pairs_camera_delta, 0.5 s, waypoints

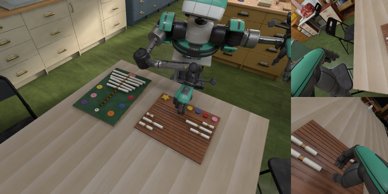R 195 69 898, -1 72 70, -53 59 -61, 17, tips 15 31 124, 23 63 125, 7 62 126, -10 40 66, -21 39 60. L 594 -116 762, -2 71 70, 8 -70 71, 96, tips 15 12 123, 21 -106 124, 4 -106 125, -13 -107 122, -28 -104 102. Base. Camera 760, 2 -71 -70

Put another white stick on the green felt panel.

R: position x=+60 y=+42 z=-10 rotation rx=-4.0 ry=-1.3 rz=+1.8 grip=+1 thumb thumb_x=+0 thumb_y=+0 thumb_z=+0 middle middle_x=+0 middle_y=+0 middle_z=+0 ring ring_x=+0 ring_y=+0 ring_z=-1 little little_x=+0 little_y=+0 little_z=+0 | L: position x=+0 y=+0 z=+0 rotation rx=+0.0 ry=+0.0 rz=+0.0
